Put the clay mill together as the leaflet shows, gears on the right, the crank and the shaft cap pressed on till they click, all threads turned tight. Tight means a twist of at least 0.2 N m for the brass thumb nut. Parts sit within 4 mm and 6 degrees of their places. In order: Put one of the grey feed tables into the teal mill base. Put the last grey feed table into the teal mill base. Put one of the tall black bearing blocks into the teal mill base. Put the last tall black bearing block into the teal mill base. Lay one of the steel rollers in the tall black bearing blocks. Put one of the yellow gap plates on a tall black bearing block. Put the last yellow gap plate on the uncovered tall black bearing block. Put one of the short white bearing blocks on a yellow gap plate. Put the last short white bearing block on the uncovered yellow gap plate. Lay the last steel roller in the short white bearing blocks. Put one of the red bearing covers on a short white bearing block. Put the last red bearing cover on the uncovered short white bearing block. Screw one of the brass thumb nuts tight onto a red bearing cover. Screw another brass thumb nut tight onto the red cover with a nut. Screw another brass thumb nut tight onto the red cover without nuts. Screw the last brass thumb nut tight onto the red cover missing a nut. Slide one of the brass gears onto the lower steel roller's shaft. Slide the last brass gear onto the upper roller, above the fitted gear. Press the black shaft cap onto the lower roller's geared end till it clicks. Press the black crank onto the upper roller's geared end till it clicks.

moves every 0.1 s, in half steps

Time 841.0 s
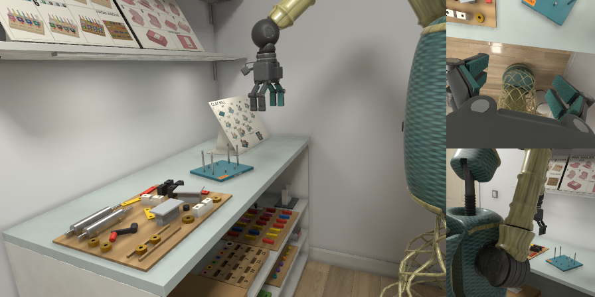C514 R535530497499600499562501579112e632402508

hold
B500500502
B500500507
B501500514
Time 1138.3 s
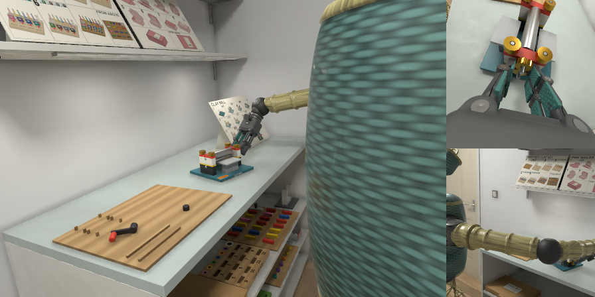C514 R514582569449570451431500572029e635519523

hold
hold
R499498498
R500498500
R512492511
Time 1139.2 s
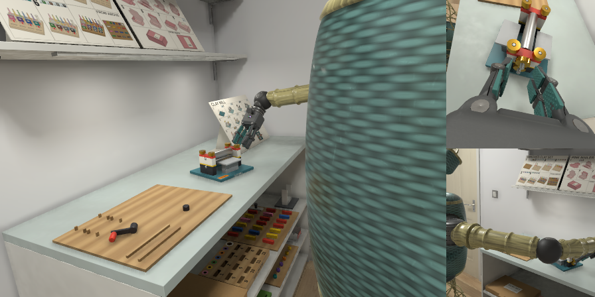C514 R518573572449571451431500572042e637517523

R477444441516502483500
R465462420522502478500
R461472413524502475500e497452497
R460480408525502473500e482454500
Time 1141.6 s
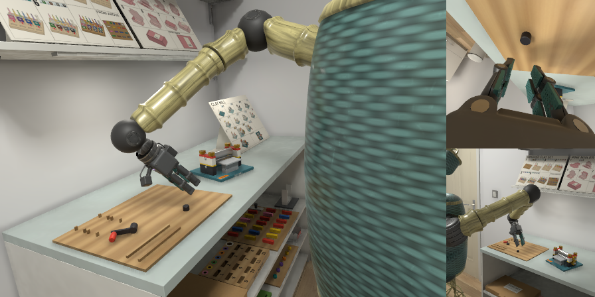C514 R468579462555573541441500581036e525471484

R492532482503500495500
R499522498
hold
R500498498
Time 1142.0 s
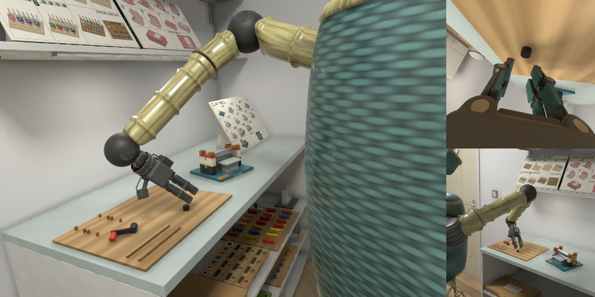C514 R467583459557571542441500581036e520472480

hold
hold
hold
R500500502
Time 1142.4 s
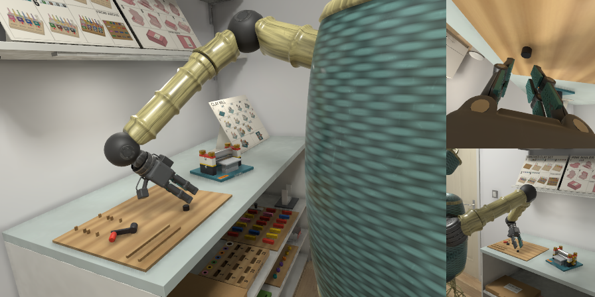C514 R467583459557571542441500581036e520472480

R500500502
hold
hold
hold
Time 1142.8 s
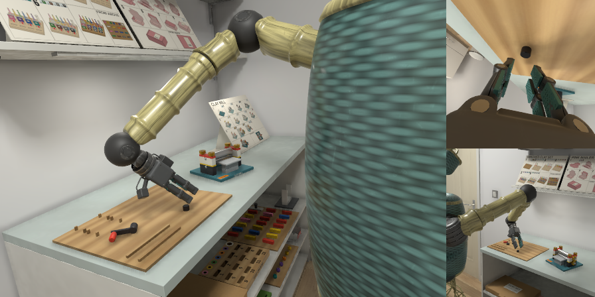C514 R467583459557571542441500581036e520472480

R500514498
R500530498
R500534498e490522500
R499528498e491524502
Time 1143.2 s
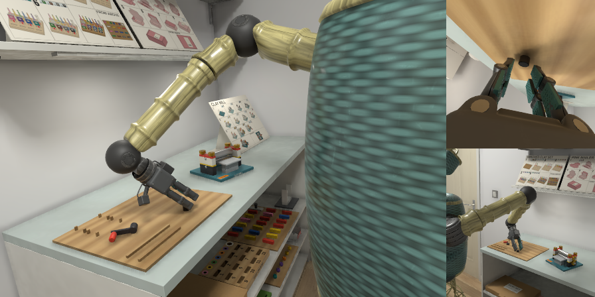C514 R467589459557571542441500581036e519475480

R500518498
R500510500
hold
R500506500500500500500
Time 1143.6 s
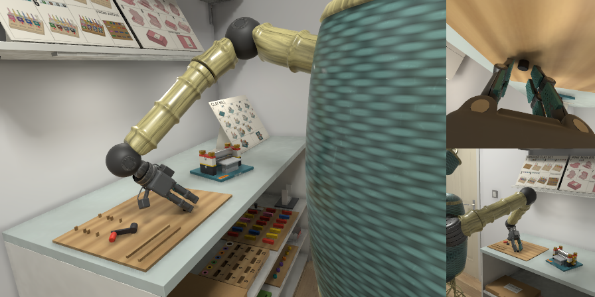C514 R467590459557571542441500581035e518477480

R500506500500500500490
R500506500500500500490
R500506500500500500490
R501506502500500500490
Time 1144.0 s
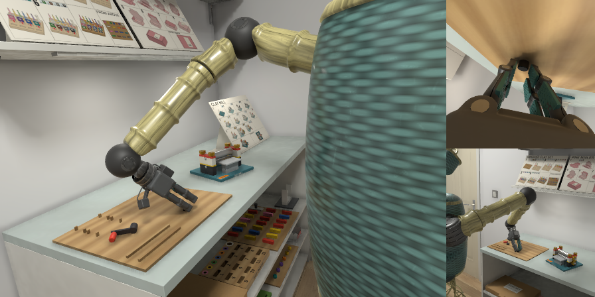C514 R467590459557570542441500581022e518477480

R501506502500500500475
hold
hold
hold
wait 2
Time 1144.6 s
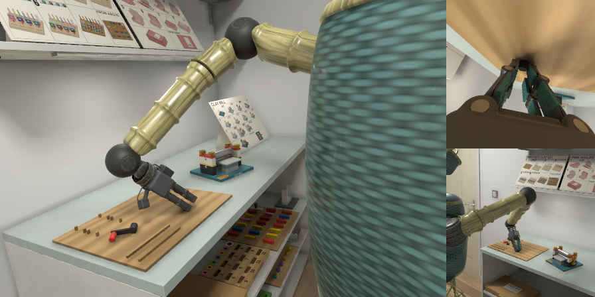C514 R467590459557571542441500581018e518477480

R504488507500500502500
R509470514497500503500
R517462533491500510500e553468537
R524464553488498516500e580470560
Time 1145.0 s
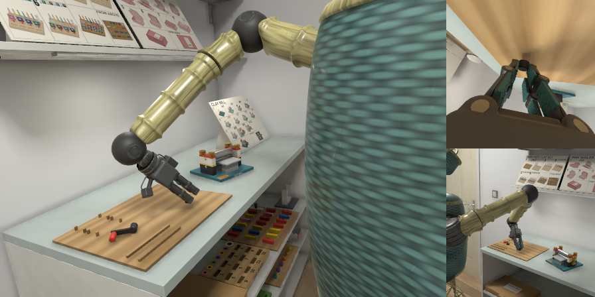C514 R469584464553575540440500580018e524472483

R534466574483498521500e606468574
R540466583480498524500e623470578
R541464586479498526500e635478579
R539466587479498526500e639488572
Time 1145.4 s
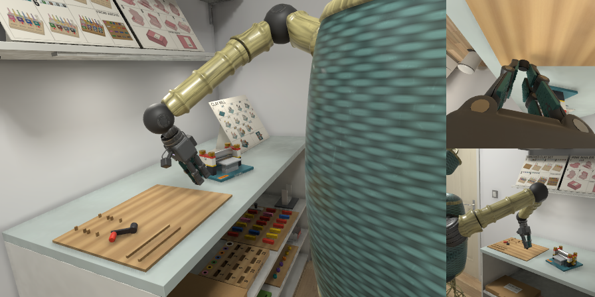C514 R478577482537588529439500579018e549466500

R541468588479498526500e641496564
R541470588480498524500e642508558
R542472590479498526500e644516552
R542476590479498526500e643526546
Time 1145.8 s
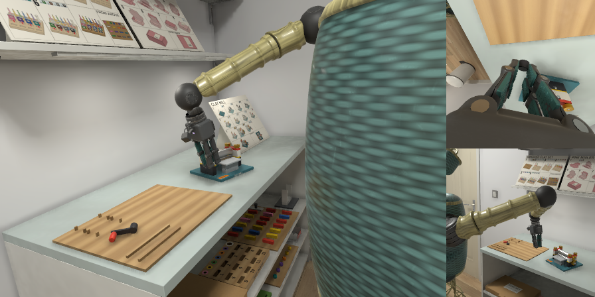C514 R487571501519597515438500578018e580468512

R542478590479498526500e637532536
R542480590479496526500e631540529
R542482590479496526500e624546523
R540484592478498526500e615550517
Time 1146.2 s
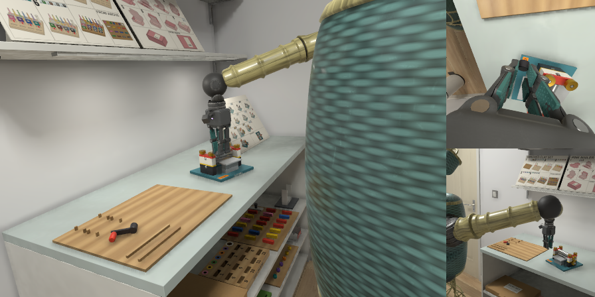C514 R496567521500600500436500577018e608476519

R540488592478498526500e604554512
R542490592478498526500e595556508
R542492592479498526500e583554503
R542494590478498526500e572554500
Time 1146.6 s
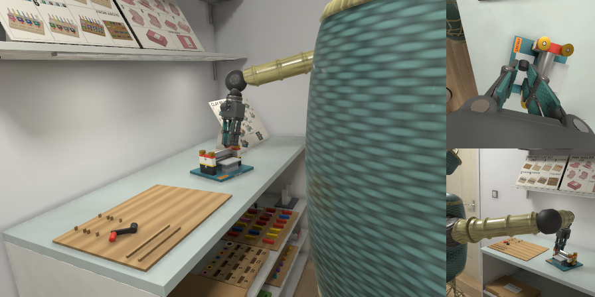C514 R506565541481597483434501575018e629487521

R542496592477496527500e557554501
R540498592477496527500e543552502
R542502592478498526500e533552501
R541506590478498526500e520550503
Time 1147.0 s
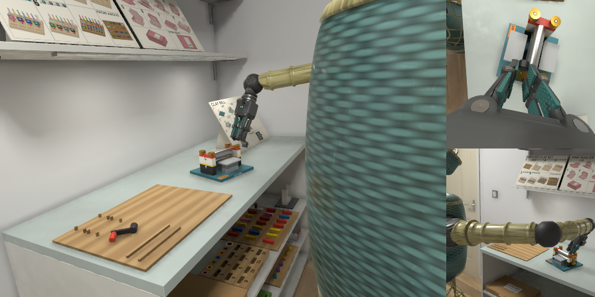C514 R515565561463587466432501574018e638499521

R541506590478498526500e505546505
R539508587478498524500e492544506
R534524574481498520500e484546507
R524542555486498515500e477548509
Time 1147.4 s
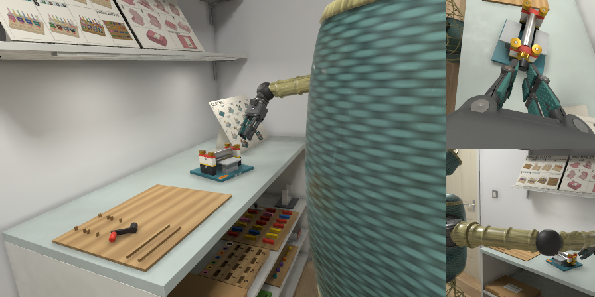C514 R524569578451573453431500572018e637508522

R505564524492500508500
R485574494
R476560478
R477536476
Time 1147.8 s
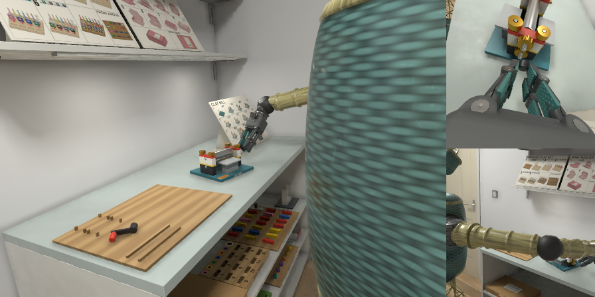C514 R521582578449571451431500572018e634516523

R485514484
hold
hold
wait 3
R499498496
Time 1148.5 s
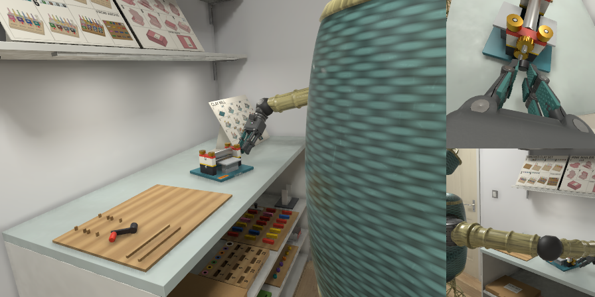C514 R520583577449571451431500572018e634516524

hold
hold
hold
R501512496
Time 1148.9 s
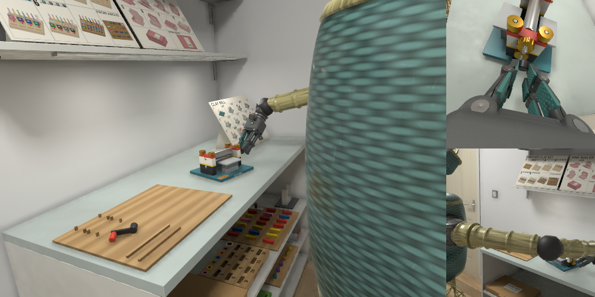C514 R520583576449571451431500572018e634516524

R504526493
R504532491
R498526489
R493514488
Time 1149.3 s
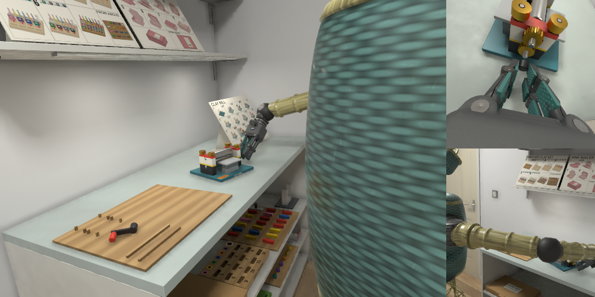C514 R520590574449571451431500572018e634518523

R489504487
hold
R499498496
hold
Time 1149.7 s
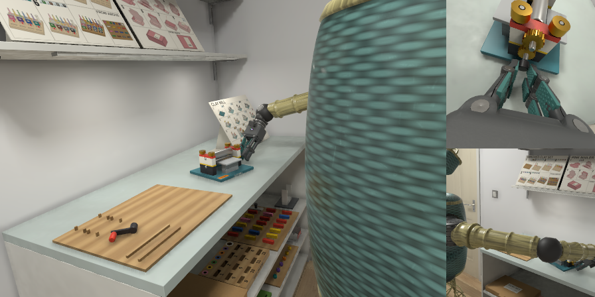C514 R519590573449571451431500572018e634518523

R498498500
hold
R497498497
R495498495
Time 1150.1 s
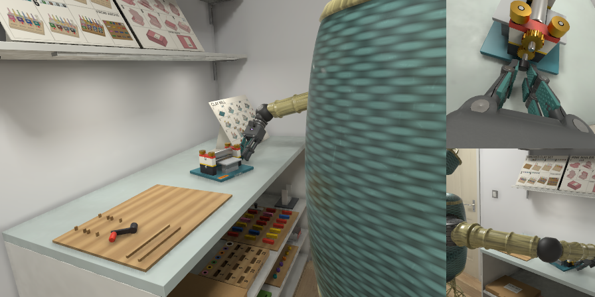C514 R519590573449571451431500572018e634518523

R494498492
R492498492
R490498491
R492498492
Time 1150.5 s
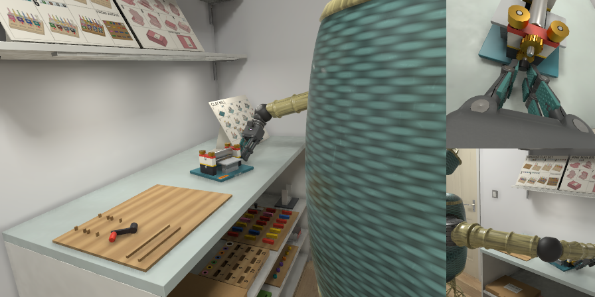C514 R517590571449571451431500572018e634518524

R495500495
hold
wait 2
R492498492
R487498487
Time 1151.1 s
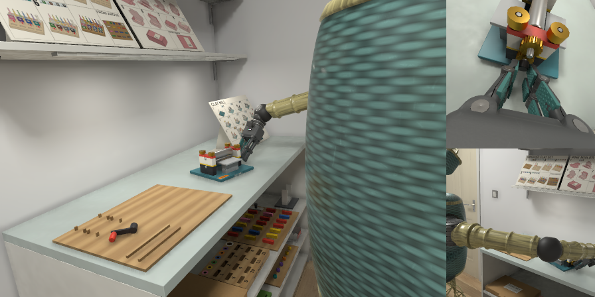C514 R516590571449571451431500573018e634518524

R490498489500498500500
R490500489
Re498508500
hold
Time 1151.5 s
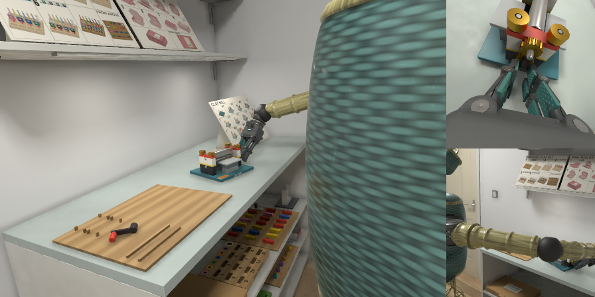C514 R516590571449571451431500572018e634518524

hold
R495500495
R499500498
R502500500
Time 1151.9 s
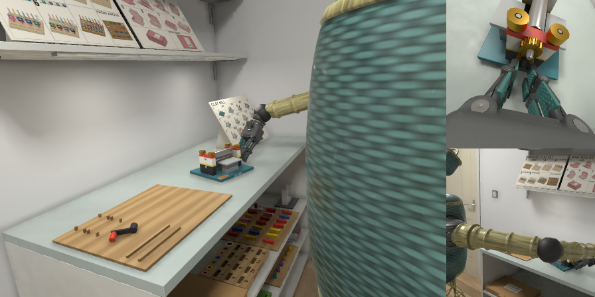C514 R516590571449571451431500572018e633518524

R505500503
R507500504
R505500503
hold
R505498503
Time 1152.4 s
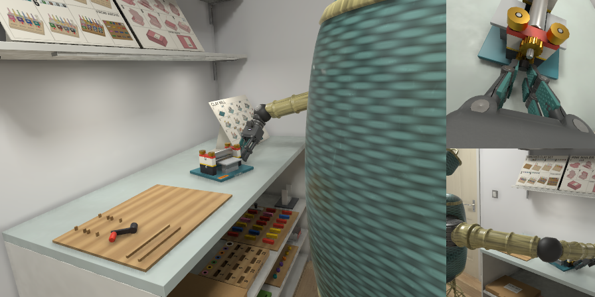C514 R517590571449571451430500572018e633518524

R505500503500502500511
hold
hold
hold
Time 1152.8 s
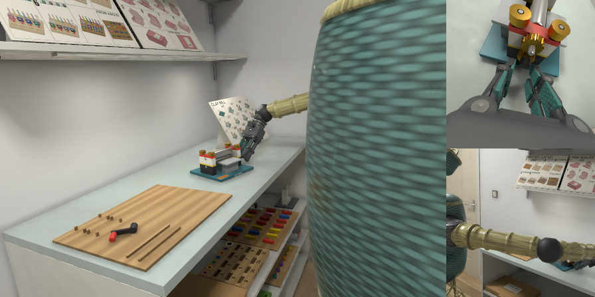C514 R518590572449571451431500573030e634518523

R496496499500498500500
R510490511
R524480522
R522446520
